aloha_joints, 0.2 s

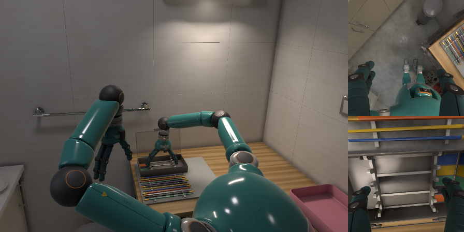R joints 126 84 -107 79 111 -73 -29, 582 -421 42, 4 4 -100, 72 69 6, 126, tips 0 -83 141, 12 81 143, -12 81 143. L joints 146 62 -66 94 -56 115 -15, 422 123 338, 0 0 -100, 0 -100 0, 126, tips 0 75 145, 12 -74 147, -12 -74 147. Torso joints 354. Base. Camera -146 742 806, 46 -82 -33, -87 -50 2
[2.544, 1.089, -1.144, 1.648, -0.976, 2.013, -0.257, 1.00, 0.000, 0.075, 0.145, 0.012, -0.074, 0.147, -0.012, -0.074, 0.147, 2.196, 1.472, -1.871, 1.370, 1.942, -1.282, -0.500, 1.00, 0.000, -0.083, 0.141, 0.012, 0.081, 0.143, -0.012, 0.081, 0.143, 0.354, 0.000, 0.000, 0.000]

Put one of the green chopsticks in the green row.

[2.544, 1.089, -1.144, 1.648, -0.976, 2.012, -0.257, 1.00, 0.000, 0.075, 0.145, 0.012, -0.074, 0.147, -0.012, -0.074, 0.147, 2.216, 1.485, -1.835, 1.372, 1.933, -1.338, -0.492, 1.00, 0.000, -0.083, 0.141, 0.012, 0.081, 0.143, -0.012, 0.081, 0.143, 0.354, 0.000, 0.000, 0.000]
